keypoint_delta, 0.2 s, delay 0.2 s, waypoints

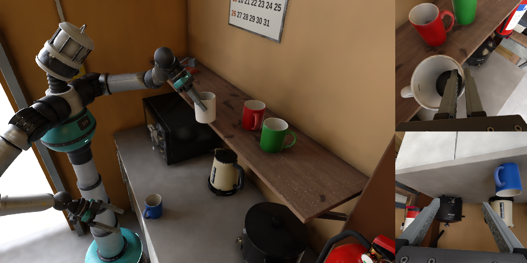R -319 873 622, 79 61 6, -8 0 100, 80. L 27 449 813, 63 75 -21, -31 0 -95, 10. Camera 1055, 0 57 82, 100 0 0

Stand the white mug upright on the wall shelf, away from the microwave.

R500501500500498500500499500 L570516534504498512498498492
